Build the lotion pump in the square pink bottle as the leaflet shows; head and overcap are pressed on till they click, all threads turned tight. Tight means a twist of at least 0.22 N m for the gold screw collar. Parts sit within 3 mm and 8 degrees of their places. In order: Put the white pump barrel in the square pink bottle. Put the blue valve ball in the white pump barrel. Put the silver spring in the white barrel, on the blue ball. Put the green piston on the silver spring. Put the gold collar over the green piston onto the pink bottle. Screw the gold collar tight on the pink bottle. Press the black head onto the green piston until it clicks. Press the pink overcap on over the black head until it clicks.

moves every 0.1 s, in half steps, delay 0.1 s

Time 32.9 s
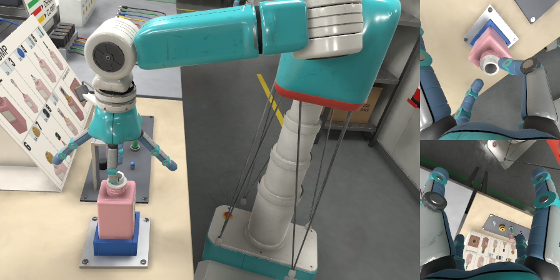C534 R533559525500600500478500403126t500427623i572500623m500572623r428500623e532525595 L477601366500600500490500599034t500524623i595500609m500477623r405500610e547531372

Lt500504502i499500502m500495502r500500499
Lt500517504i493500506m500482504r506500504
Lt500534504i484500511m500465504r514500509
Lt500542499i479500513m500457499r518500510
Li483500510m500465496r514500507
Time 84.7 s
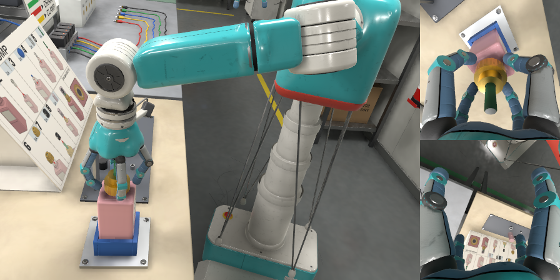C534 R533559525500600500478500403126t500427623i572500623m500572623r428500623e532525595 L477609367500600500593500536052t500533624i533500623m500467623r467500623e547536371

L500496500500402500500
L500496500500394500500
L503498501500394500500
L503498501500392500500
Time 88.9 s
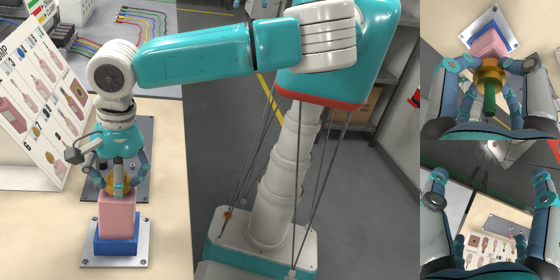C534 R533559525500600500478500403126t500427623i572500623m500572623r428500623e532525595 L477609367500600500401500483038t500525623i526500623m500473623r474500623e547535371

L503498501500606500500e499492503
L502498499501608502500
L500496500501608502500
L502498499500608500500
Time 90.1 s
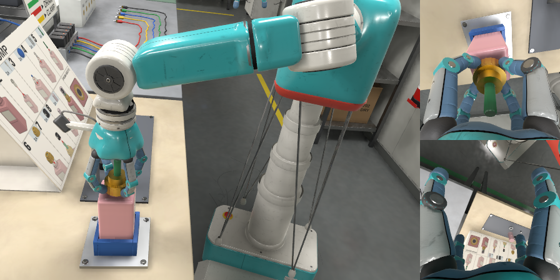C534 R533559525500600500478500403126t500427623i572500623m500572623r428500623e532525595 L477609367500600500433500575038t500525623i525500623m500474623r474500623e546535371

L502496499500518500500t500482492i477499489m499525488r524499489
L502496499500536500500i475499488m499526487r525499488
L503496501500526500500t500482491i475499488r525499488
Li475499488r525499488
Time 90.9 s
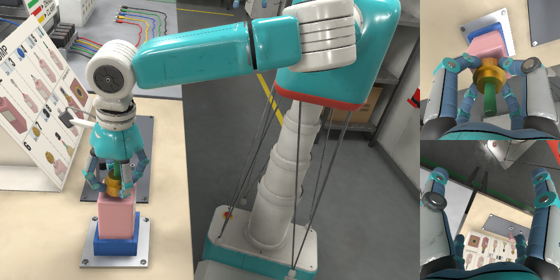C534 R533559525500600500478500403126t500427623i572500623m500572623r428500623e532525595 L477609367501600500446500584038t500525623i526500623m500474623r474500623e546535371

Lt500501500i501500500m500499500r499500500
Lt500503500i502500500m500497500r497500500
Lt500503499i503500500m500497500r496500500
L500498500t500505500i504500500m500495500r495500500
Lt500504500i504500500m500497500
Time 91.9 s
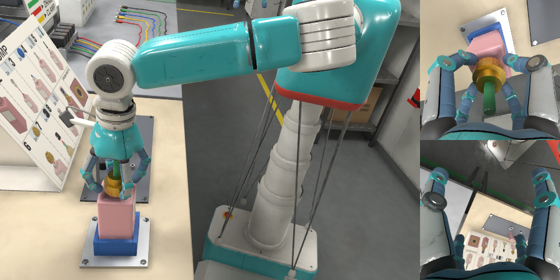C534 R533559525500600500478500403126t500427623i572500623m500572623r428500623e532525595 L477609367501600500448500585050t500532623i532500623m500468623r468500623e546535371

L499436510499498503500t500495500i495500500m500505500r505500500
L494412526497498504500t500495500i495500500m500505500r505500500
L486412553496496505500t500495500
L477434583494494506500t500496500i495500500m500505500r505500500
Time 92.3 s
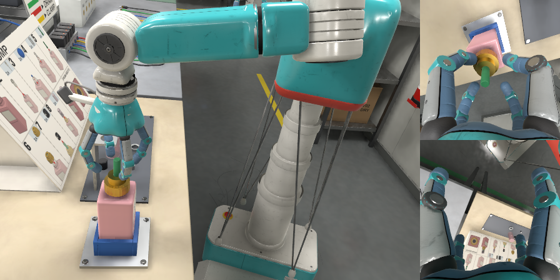C534 R533559525500600500478500403126t500427623i572500623m500572623r428500623e532525595 L476596369499600499447500585047t500530623i531500623m500469623r470500623e549531371

L469468603494494506500t500495498i494500498m500506498r507500498
L467502611496494505500t500498500i497500500m500503500r503500500
L467526611496494505500t500495498i493500498m500507498r507500498
L470544608494494506500t500490497i486500495m500514495r514500495e439530526
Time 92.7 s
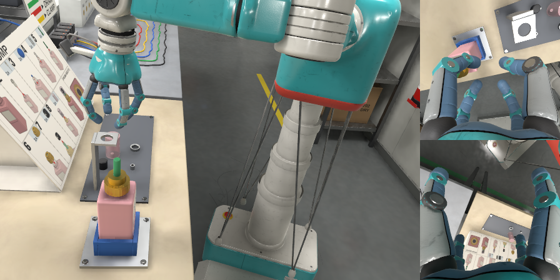C534 R533559525500600500478500403126t500427623i572500623m500572623r428500623e532525595 L470589390495600495443502582037t500525622i525500622m500475622r475500622e542533374

L471558602494494506500t500501501i501500501m500499501r499500501e436534533
L472568595496494505500r495500502e437548534
L472580583496494505500
L474590569496496505500
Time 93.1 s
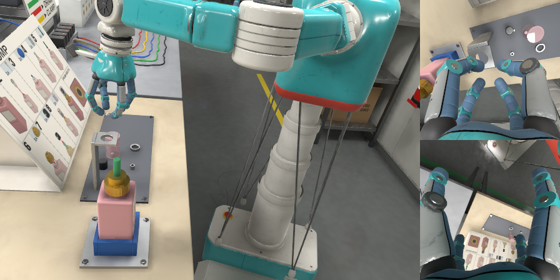C534 R533559525500600500478500403126t500427623i572500623m500572623r428500623e532525595 L463602413492599490439503579031t500523623i522500622m500479622r479500622e528542380

L479598545496496505500
L484602518
L490590499
L495562491
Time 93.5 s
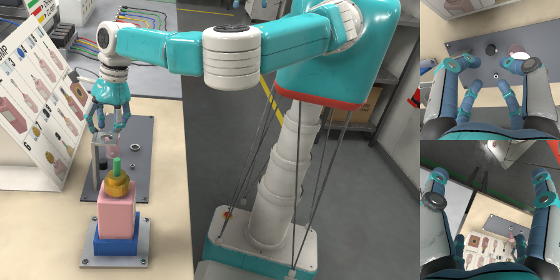C534 R532559525500600499478499403126t500427623i572500623m500572623r428500623e532525595 L457623423490598486437504577038t500526623i526500623m500475623r475500623e519554388

L499534494
hold
hold
hold
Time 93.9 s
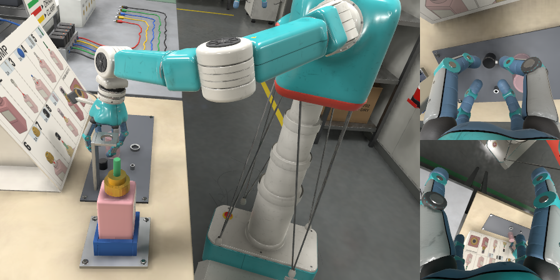C534 R533559525500600500478499403126t500427623i572500623m500572623r428500623e532525595 L456633422490599486437504577038t500526623i526500623m500475623r475500623e518559389

hold
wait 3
L500510496
L499524494
L499532494
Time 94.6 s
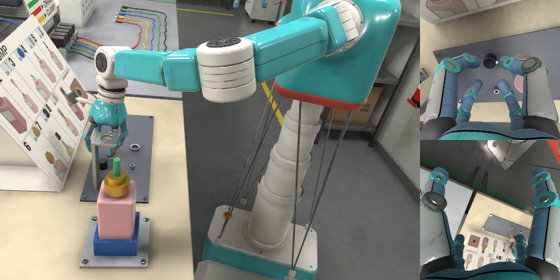C534 R533559525500600500478499403126t500427623i572500623m500572623r428500623e532525595 L456634422489598486437504577038t500526623i526500623m500475623r475500623e518559389

L497532495
L498526496
L501518497t500495500i496500500m500504500r504500500
L502508499t500494500i495500500m500505500r505500500
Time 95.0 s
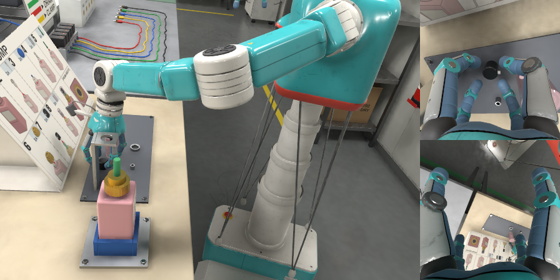C534 R533559525500600500478500403126t500427623i572500623m500572623r428500623e532525595 L456641421490599486437504577038t500526623i526500623m500475623r475500623e518563391

Lt500494500i495500500m500505500r505500500
Lt500494500i494500500m500505500r505500500
Lt500494500i495500500m500505500r505500500
Lt500494500i494500500m500505500r505500500
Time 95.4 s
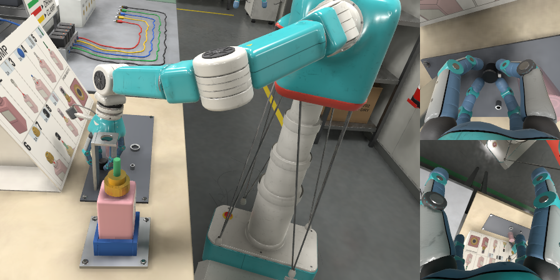C534 R533559525500600500478500403126t500427623i572500623m500572623r428500623e532525595 L456643421489598486437504577027t500519624i521500623m500479623r479500623e518564391

Lt500494500i494500500m500506500r506500500
Lt500499500i494500500m500501500r506500500
Lt500497499i497500499m500503499r503500499
Lt500492495i489500494m500512494r511500494
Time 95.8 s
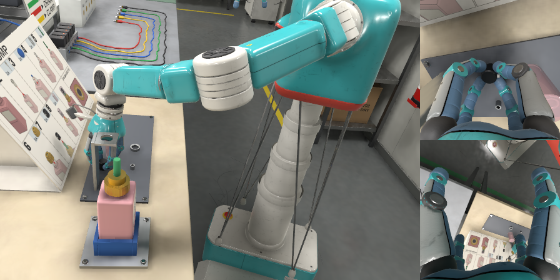C534 R533559525500600500478500403126t500427623i572500623m500572623r428500623e532525595 L456642421489598486437504577019t500515624i516500624m500482624r483500624e518564391

Lt500485492i481500489m500521489r519500489
Lt500483490i477500485m500525485r524500485
Li478500487r523500486
Li479500487
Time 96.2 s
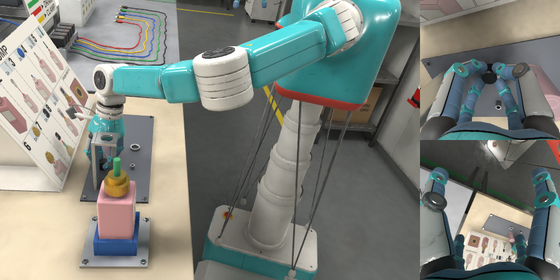C534 R533559525500600500478500403126t500427623i572500623m500572623r428500623e532525595 L456643421489598486437504577016t500513623i514500623m500483623r484500623e518564391

Li480500488
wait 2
L504476503
L506450506
L507420510
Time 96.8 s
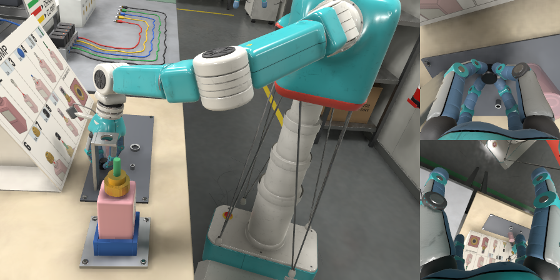C534 R532559525500600500478500403126t500427623i572500623m500572623r428500623e532525595 L456641421490598486437504577016t500513623i514500622m500483623r484500623e518563390

L513398511500502500500
L518388499500516500500
L521386484500530500500
L526396456499546498500
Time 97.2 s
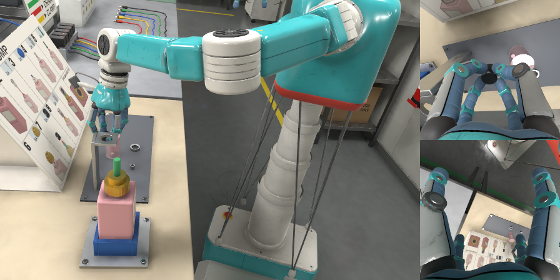C534 R532559525500600499478500403126t500427623i572500623m500572623r428500623e532525595 L459618422488598487444504582016t500513623i514500622m500483623r484500623e523549384

L533410430499560498500
L536422415500566500500
L536430407500568500500
L533436402500572500500
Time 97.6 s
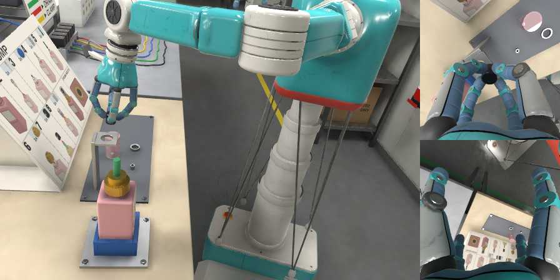C534 R533559525500600500478500403126t500427623i572500623m500572623r428500623e532525595 L465600409484598492479504598016t500513623i514500622m500483623r484500623e535539376

L533442398498572501500i480499488m499524485r523499485
L534446395498570501500
L534450395500566500500i480499488m499524485r523499485
L531458399500558500500i480499488m499524486r523499486
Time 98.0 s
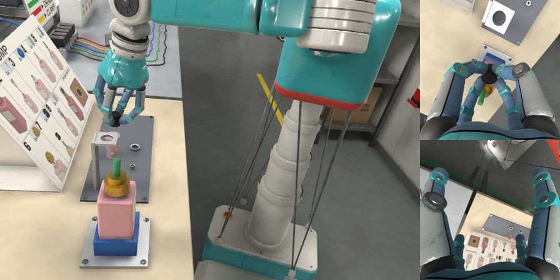C534 R533559525500600500478500403126t500427623i572500623m500572623r428500623e532525595 L472588387482598501531505595016t500513623i514500623m500484623r485500623e552527371

L530470409498550501500t500485492i480499488m499524486r523499486
L519494439497530499500i480499489m499524486r523499486
L510514472i480499489m499524486r523499486
L502514492i480499489m499524486r523499486
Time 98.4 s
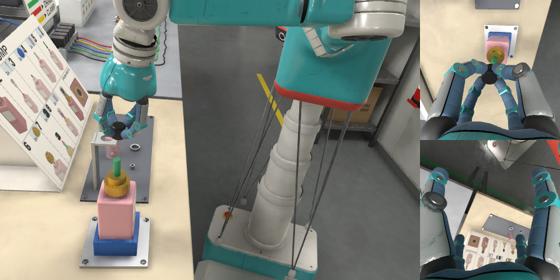C534 R533559525500600500478500403126t500427623i572500623m500572623r428500623e532525595 L478582368484598507562505578016t500513623i514500623m500484623r485500623e559522371

L501504497500500500500i480499488m499524486r523499486
Li480499488m498524486r523499486
Li480499488m498524486r523499486
Li480499488m498524486r523499486
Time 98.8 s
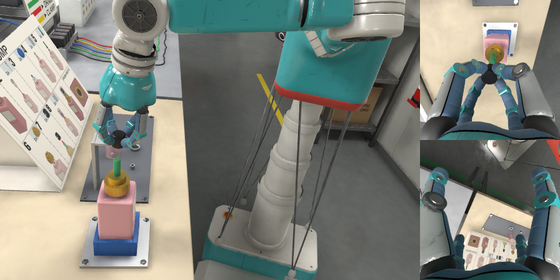C534 R533559525500600500478500403126t500427623i572500623m500572623r428500623e532525595 L478584367484598507562504578016t500513623i514500623m500484623r485500623e558523371

Li480499488m498524485r523499485
L501498502i480499488m498524485r523499485
Li480499489m498524486r523499486
Li480499488m498524486r523499486
Li480499489m498524486r523499486
Li480498489m498524486r523499486
Li480498489m498524486r523498486
L500506500499498498500t499482489i476498485m498528482r527499482
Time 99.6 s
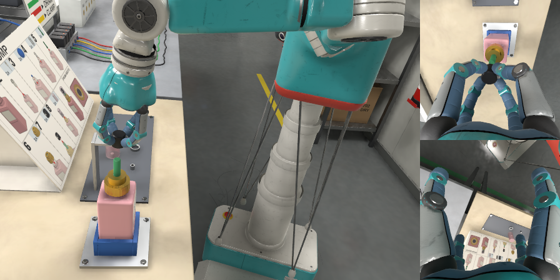C534 R533559525500600500478500403126t500427623i572500623m500572623r428500623e532525595 L478584367484598507562504578016t500513623i514500623m500484623r485500623e558523371

L499522498497494495500t499481488i475498483m498529480r528499480
L498532496497492495500i475498483m498529480r528499480
L499534498498494496500i475498483m498529480r528498480
L502528499498496496500i475498484m498529481r528498481
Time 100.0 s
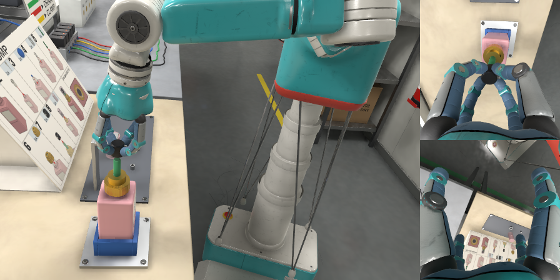C534 R533559525500600500478500403126t500427623i572500623m500572623r428500623e532525595 L478590367487599505559504580016t500513623i513500622m500484623r485500623e556524371

L502520499i475498484m498529481r528498481
L500516500500500500500t499482489i475498484m498529481r528498481
L500522500t499482489i475498484m498529481r528498481
L502526499t499482489i475498484m498529481r528498481
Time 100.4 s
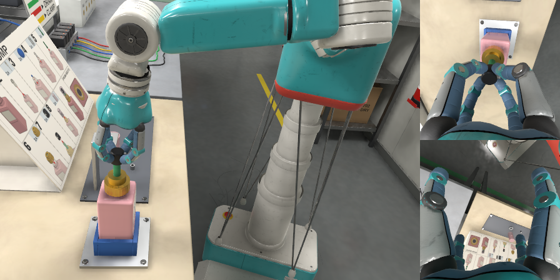C534 R533559525500600499478499403126t500427623i572500623m500572623r428500623e532525595 L478593367487599504558504581016t500512623i513500622m500484623r485500623e555526371

L503528501t499482489i475498484m498529481r528498481
L503530501t500481488i474500482r527500482
hold
L502524499
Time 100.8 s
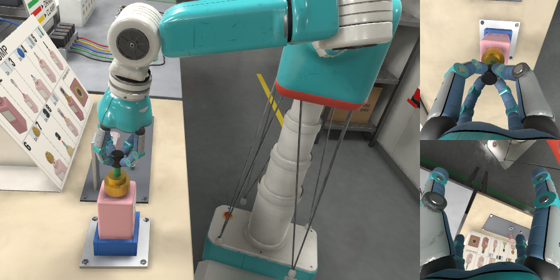C534 R533559525500600499478499403126t500427623i572500623m500572623r428500623e532525595 L478595367486599504558505581015t500512622i513500622m500484623r485500622e555526371

hold
hold
L502510499
L502500499t500486492i480500488m500523488r521500488
L502500499t500495498i493500497m500508497r508500497
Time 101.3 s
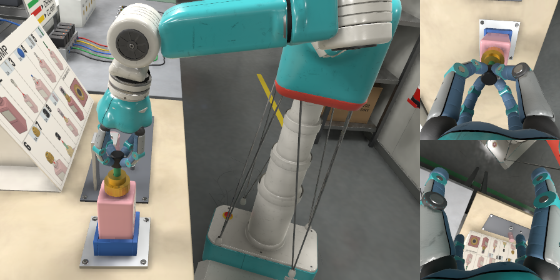C534 R533559525500600499478499403126t500427623i572500623m500572623r428500623e532525595 L478595367487599504558505581015t500512622i513500622m500484623r485500622e555526371

Lt500501500i501500500m500499500r499500500
Lt500502500i502500500m500498500r498500500
Lt500503499i503500499m500497499r497500499
Lt500504500i503500500m500497500r497500500
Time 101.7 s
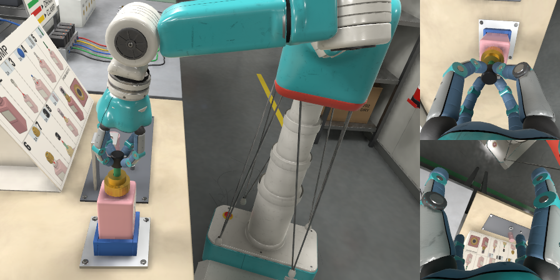C534 R533559525500600499478499403126t500427623i572500623m500572623r428500623e532525595 L478594367488599504558504581020t500514623i515500623m500481623r483500623e555526371

Lt500506500i505500500m500496500r495500500
Li504500501m500498500r497500500
Lr499500500
Lm500501500
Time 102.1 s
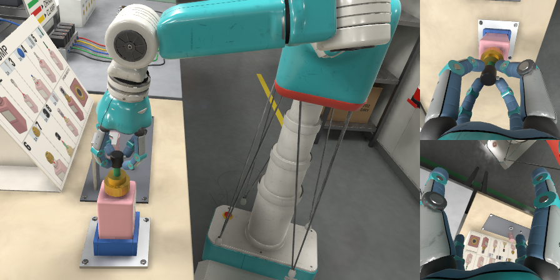C534 R533559525500600500478500403126t500427623i572500623m500572623r428500623e532525595 L478595367488599504558504581028t500520623i519500622m500478623r479500623e555526371

L502494499t500505500i506500500m500496500r496500500
L504474503t500512500i513500500m500489500r488500500
L502456512
L493458549499500498500t500508500m500491500
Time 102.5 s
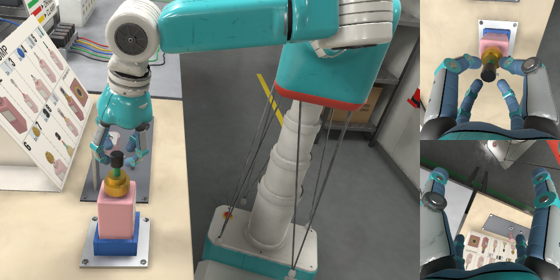C534 R533559525500600500478500403126t500427623i572500623m500572623r428500623e532525595 L478591368488599504558504581041t500528623i527500623m500473623r473500623e555526371

L480474588500500496500
L471500609499500494500m500498500
L468520613497500495500e442532511
L468534613497500495500e434534517
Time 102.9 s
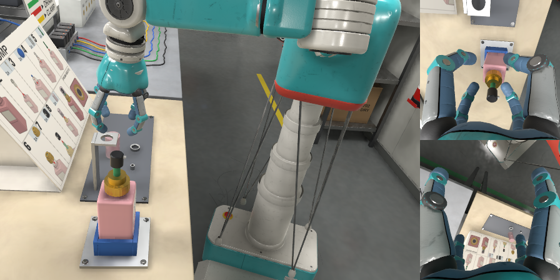C534 R533559525500600500478500403126t500427623i572500623m500572623r428500623e532525595 L473589387491600503558503581053t500533623i533500623m500467623r467500623e550528372

L467542611500500496500e428542523
L470550608499500494500e425550529
L470554605499500494500
L470560600500500496500
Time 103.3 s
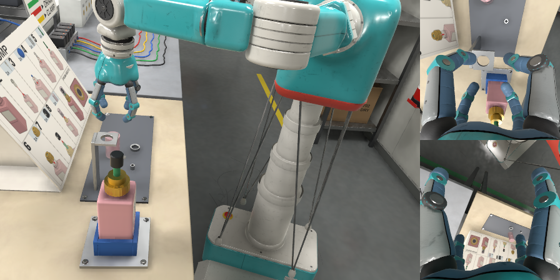C534 R533559525500600500478500403126t500427623i572500623m500572623r428500623e532525595 L465601414496600501559501581053t500533623i533500623m500467623r467500623e530540379

L470566596498500496500
L473572585498500496500
L479574571498500496500
L491562541
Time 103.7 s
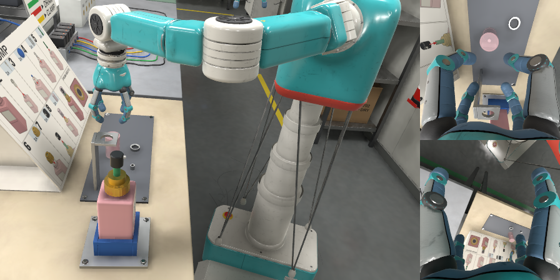C534 R532559525500600500478500403126t500427623i572500623m500572623r428500623e532525595 L459617433500600500559500581053t500533623i533500623m500467623r467500623e516552391

L499544514
L503522501
L502504499
hold
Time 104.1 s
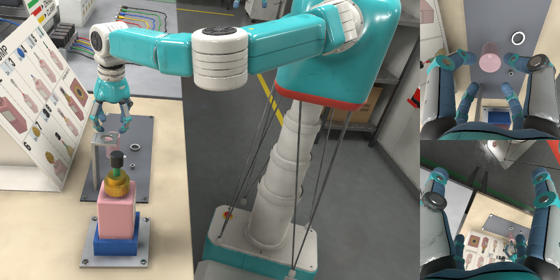C534 R533559525500600500478500403126t500427623i572500623m500572623r428500623e532525595 L458624435500600500559501581053t500533623i533500623m500467623r467500623e515556392

hold
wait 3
L504496498
hold
hold
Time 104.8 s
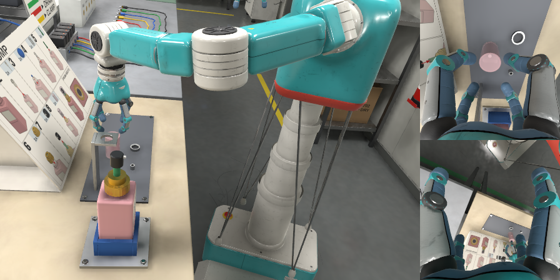C534 R533559525500600500478500403126t500427623i572500623m500572623r428500623e532525595 L458623435500600500559501581053t500533623i533500623m500467623r467500623e515556392

hold
L500514500
L500530500
L500540500
L500542500
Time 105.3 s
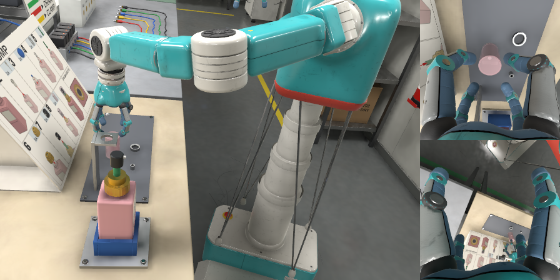C534 R533559525500600500478500403126t500427623i572500623m500572623r428500623e532525595 L458627435500600500559500581053t500533623i533500623m500467623r467500623e515557393

L502534499
L502522499t500496500i496500500m500504500r503500500
L500510500i495500500m500505500r504500500
Lt500496500m500505500
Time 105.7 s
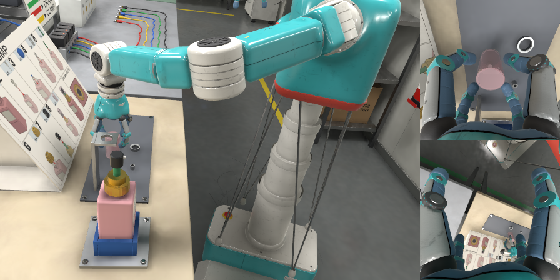C534 R533559525500600500478500403126t500427623i572500623m500572623r428500623e532525595 L458635435500600500559500581052t500532623i533500623m500467623r467500623e515561394

Lt500496500i495500500m500505500r504500500
Lt500496500i495500500m500505500r504500500
Lt500496500m500505500r504500500
Lt500496500i495500500m500505500r504500500
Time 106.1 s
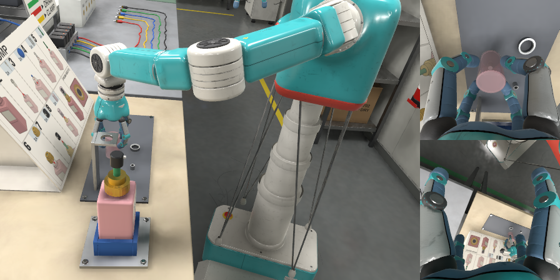C534 R533559525500600500478500403126t500427623i572500623m500572623r428500623e532525595 L458635435500600500559500581041t500527623i527500623m500473623r472500623e515562394

Lt500496500i495500500m500505500r504500500
Lt500496500m500503500r504500500
Lt500501500i498500500m500500499r499500500
Lt500494498i492500497m500510496r508500497
Lt500488495i483500492m500519492r517500493
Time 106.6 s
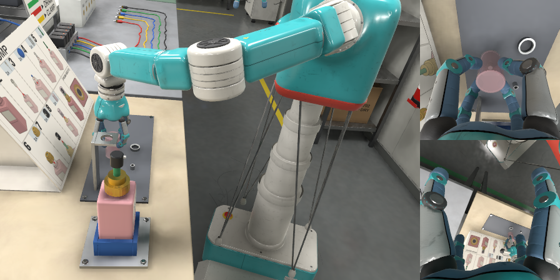C534 R533559525500600500478500403126t500427623i572500623m500572623r428500623e532525595 L458635435500600500559501581035t500524623i523500623m500476624r475500623e515562394

Lt500483492i478500488m500524488r524500489
Li479500489m500522489
hold
hold
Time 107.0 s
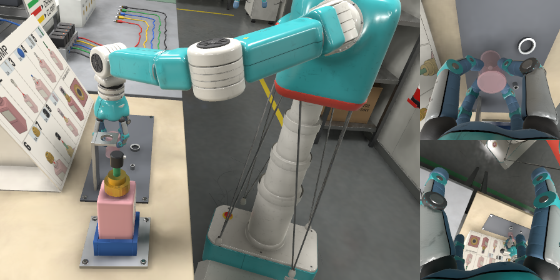C534 R533559525500600500478500403126t500427623i572500623m500572623r428500623e532525595 L458635435500600500559501581031t500523623i520500622m500479622r476500623e515562394

L503472501
L502444499
L502414495
L507392487
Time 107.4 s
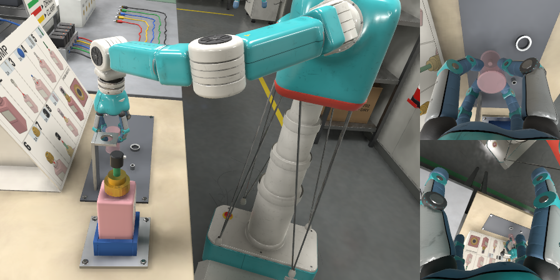C534 R532559525500600500478500403126t500427623i572500623m500572623r428500623e532525595 L458630435500600500559501581030t500523623i520500622m500479622r476500623e515559393

L511388462
L519396435
L524406419
L527414411
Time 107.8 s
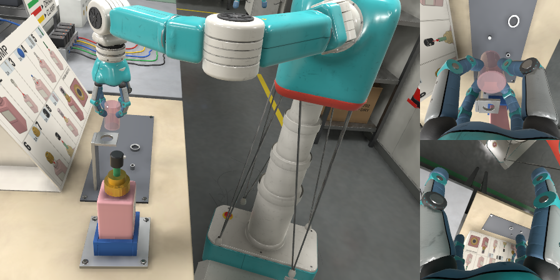C534 R532559525500600499478499403126t500427623i572500623m500572623r428500623e532525595 L460607427499600500558501581030t500523623i520500622m500479622r476500623e521547386

L527422403
L529428398i481501491m499521490r522501489
L530434395
L531436394
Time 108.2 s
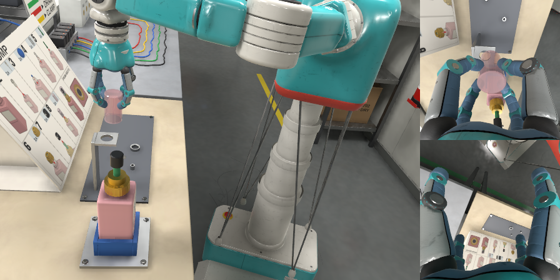C534 R533559525500600499478499403126t500427623i572500623m500572623r428500623e532525595 L466590406500600500559500581030t500523623i520500622m500479622r476500622e533537378

L532440392i481501491m499521490r522501489
L531446390i481501491m499521490r522501490
L530456392i481501491m499521490r522501489
L528468401i481501491m499521490r522501489
